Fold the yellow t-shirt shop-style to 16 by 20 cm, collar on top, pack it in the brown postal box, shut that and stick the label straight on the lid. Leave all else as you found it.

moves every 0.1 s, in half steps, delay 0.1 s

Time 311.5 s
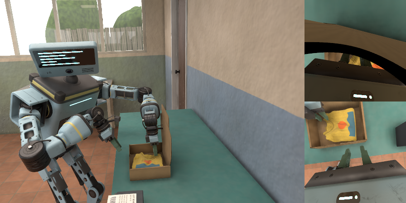C516 R454637514550587503517493402030e379611457 L498669557510599501511500401028e482596631

L500510500
L500502500
hold
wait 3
L500500500500500500495
hold
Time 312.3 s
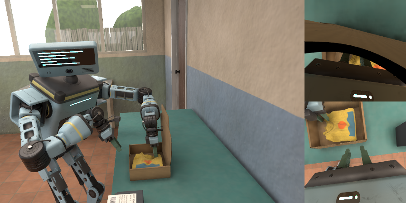C516 R454637514550587503517493402030e379611457 L498670557510599501511500401025e482597631

L500500500500500500491
hold
L500500500500500500494
hold
L500500500501500502490
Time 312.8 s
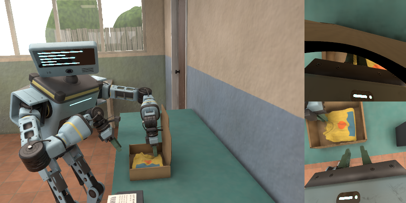C516 R454637514550587503517493402030e379611457 L498670557510599501511500401010e482597631

hold
hold
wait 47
L500500500500500500510
L500492500500500500506
L500480500500500500509
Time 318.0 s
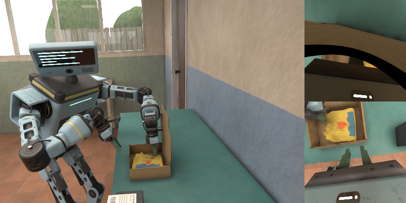C516 R454637514550587503517493402030e379611457 L498670557509600501511500401000e482597630

L498468501
L492462501500500500508
L476468504
L458480506499502503506
L449490505499500504500
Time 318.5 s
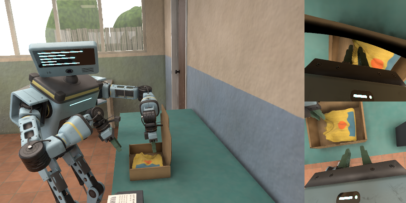C516 R454637514550587503517493402030e379611457 L495662557509600501511500401022e483593633

L445498507500500506507
L445504507500500506500
L449510505499500504500
L461520505
L478532503501500502500
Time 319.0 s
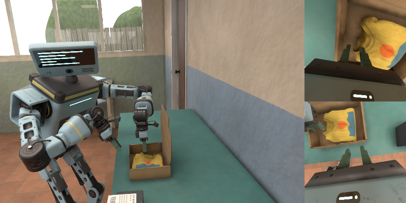C516 R454637514550587503517493402030e379611457 L480663559505600500510500401029e483594635

L490532501
L497524499
L500512500
L500504500
hold
